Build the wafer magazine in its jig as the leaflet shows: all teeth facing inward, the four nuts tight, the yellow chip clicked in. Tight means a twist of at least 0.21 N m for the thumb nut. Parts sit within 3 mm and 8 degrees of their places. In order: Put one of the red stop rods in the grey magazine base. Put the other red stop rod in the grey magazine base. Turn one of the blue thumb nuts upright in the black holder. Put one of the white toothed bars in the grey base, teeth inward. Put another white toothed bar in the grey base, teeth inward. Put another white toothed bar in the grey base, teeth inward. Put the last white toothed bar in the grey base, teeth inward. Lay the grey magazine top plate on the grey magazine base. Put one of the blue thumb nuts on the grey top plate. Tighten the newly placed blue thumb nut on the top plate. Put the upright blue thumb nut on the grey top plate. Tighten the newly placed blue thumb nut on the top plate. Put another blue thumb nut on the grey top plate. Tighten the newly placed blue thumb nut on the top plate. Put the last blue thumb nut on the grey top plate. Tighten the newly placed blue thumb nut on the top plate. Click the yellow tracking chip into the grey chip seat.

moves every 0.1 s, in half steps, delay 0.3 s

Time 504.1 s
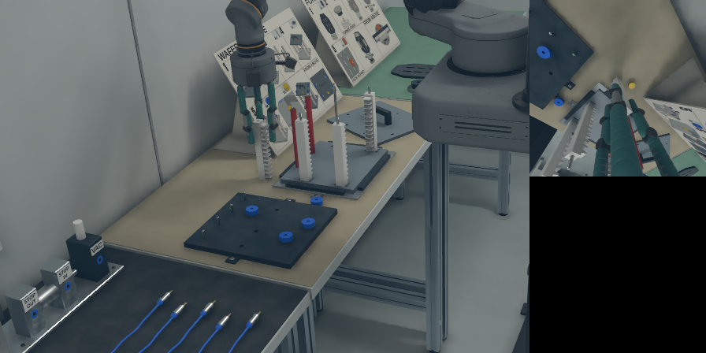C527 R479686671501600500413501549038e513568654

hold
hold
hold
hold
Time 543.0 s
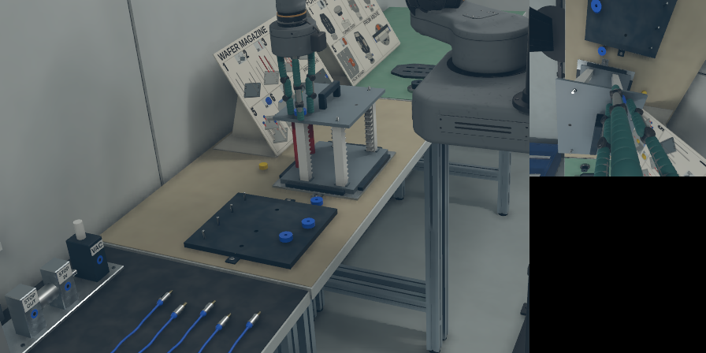C527 R503667657501600500412500453035e531543645

hold
hold
hold
hold
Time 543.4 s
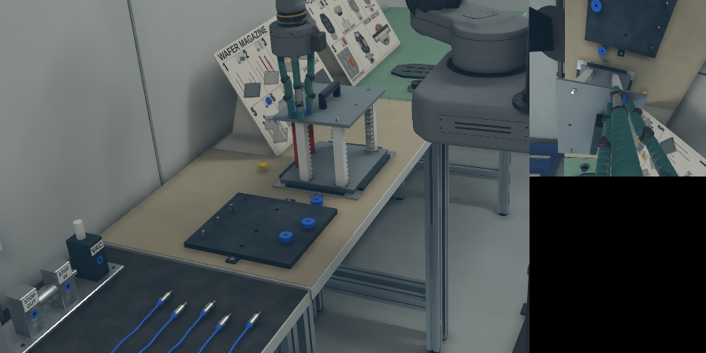C527 R502667657500600500411500454028e531543645

hold
R503500499500500500490
R503500499500508500500
R503500499500550500500
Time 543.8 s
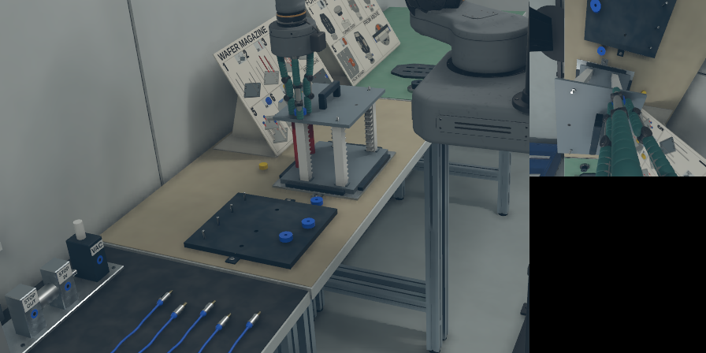C527 R502667657500600500411500454025e531543645

R503500499500594500500
R503500499500614500500
R501500498500620500500
R501500498500618500500
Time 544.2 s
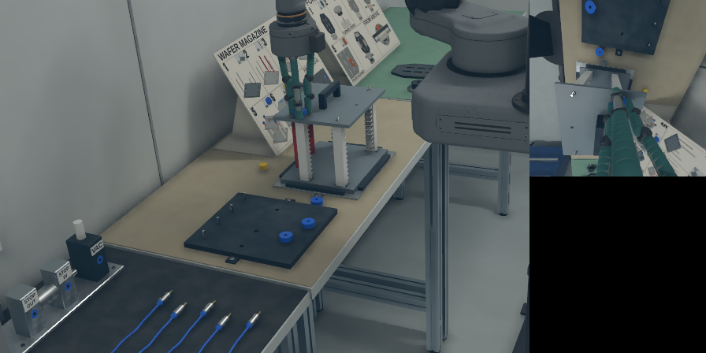C527 R502667658500600500405500468025e531543644

R501500498500618500500
R501500498500618500500
R501500498500618500500
R501500498500618500500
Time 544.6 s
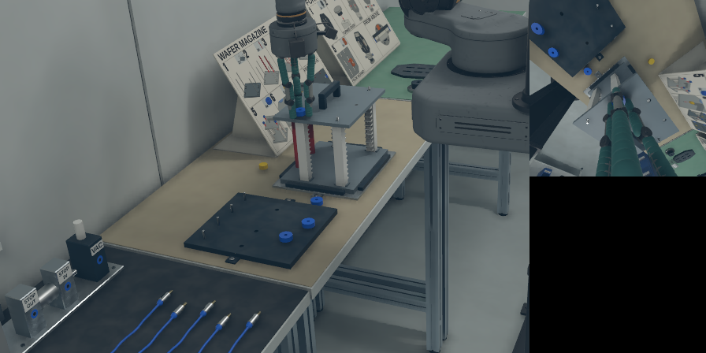C527 R502667658501600500415500552025e529542644

R500500500500620500500e500498500
R500500500500620500500
R500500500502618501500
R500500500502618501500
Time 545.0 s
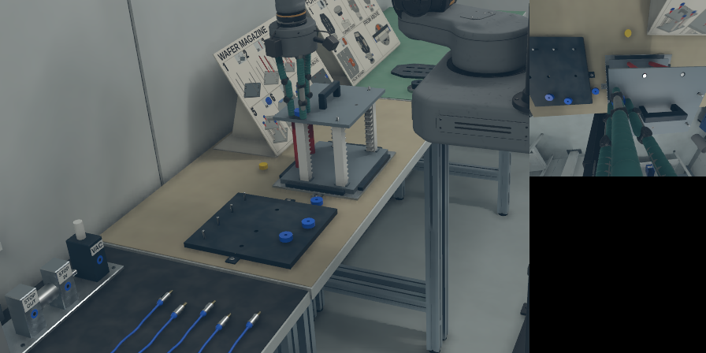C527 R502667657501600500487500599025e528542643

R500500500500616500500
R500500500500618500500
R502500501502618501500
R502500501502620501500
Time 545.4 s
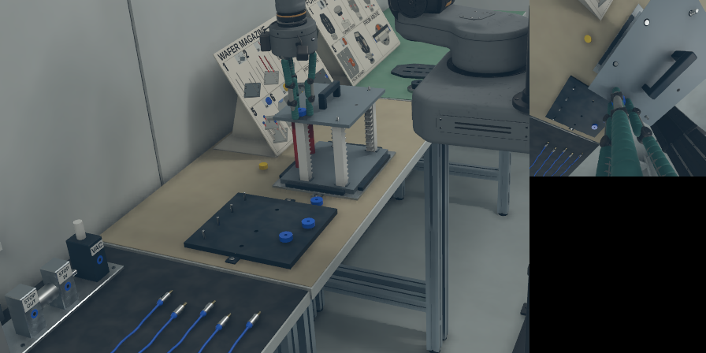C527 R502667657501600500569500572025e527542643

R502500501500618500500
R502500501500618500500
R502500501500618500500
R502500501500616500500
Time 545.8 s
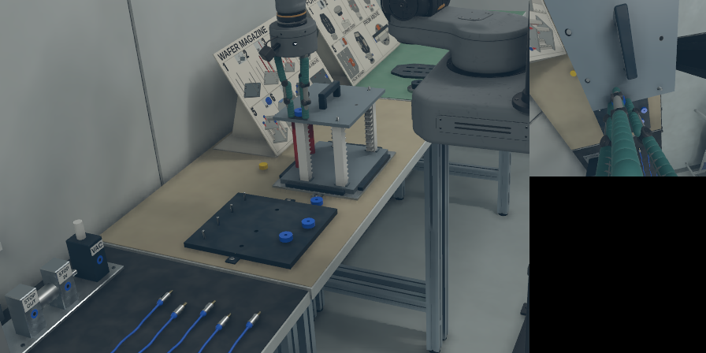C527 R502667657500600500600500491025e525541642

R502500501501618498500
R502500501501618498500
R504500500501610498510
R504500500501570498500
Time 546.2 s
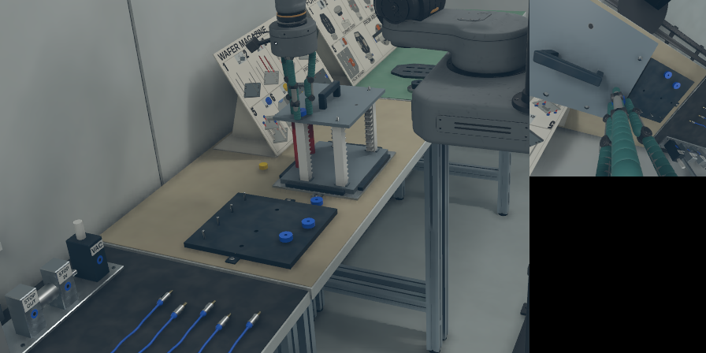C527 R502667657500600499556499417025e524541640

hold
hold
R497500501500490500500
R496500500500450500500
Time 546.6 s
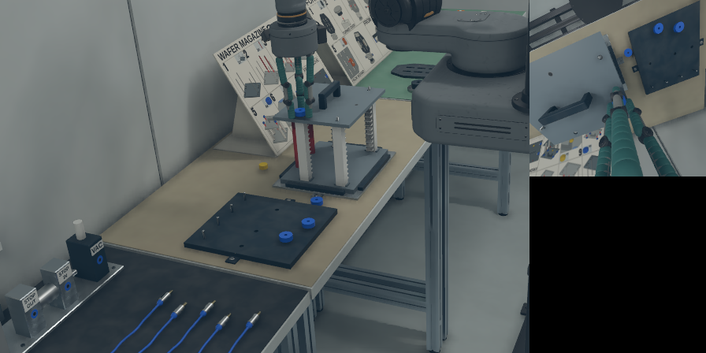C527 R503667657500600500484500401031e523542638

R498500499500406500500
R502500501500386500500
R502500501500382500500
R500500500500382500500
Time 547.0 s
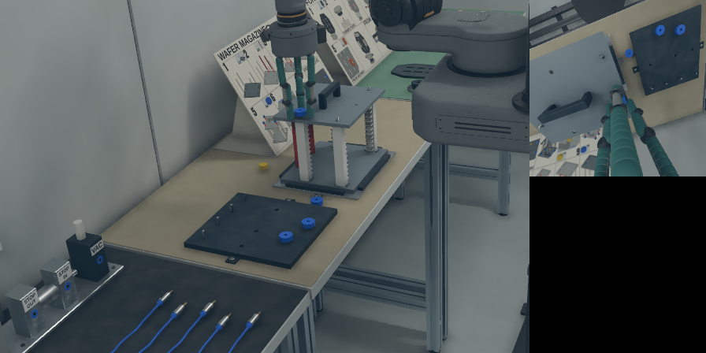C527 R502667657501600500499500400035e523542639

R498500499497384501500
R500500500497382501500
R500500500500382500500
R500500500500382500500
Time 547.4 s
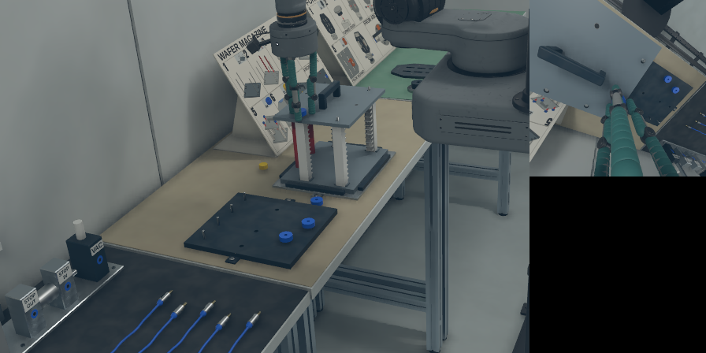C527 R503667657501600501577500436035e524541640

R500500500498382499500
R500500500498382499500
R500500500498384499500
R500500500499382502500
